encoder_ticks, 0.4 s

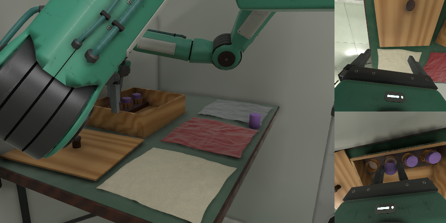R joints 33 6 -33 75 18 -91 23, 664 -104 98, 17 2 -98, 10 -99 0, 37. L joints 17 41 -42 123 43 -103 53, 406 217 151, 0 0 -100, 0 -100 0, 110. Torso joints 785. Base. Camera -95 666 371, 53 -79 -31, -83 -56 1
2424,2122,1675,2897,2256,1017,2315,37,2242,2510,1569,3448,2532,875,2656,110,785,0,0,2048

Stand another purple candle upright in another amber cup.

2421,2121,1674,2893,2254,1024,2315,34,2242,2510,1569,3448,2532,875,2656,110,785,0,0,2048
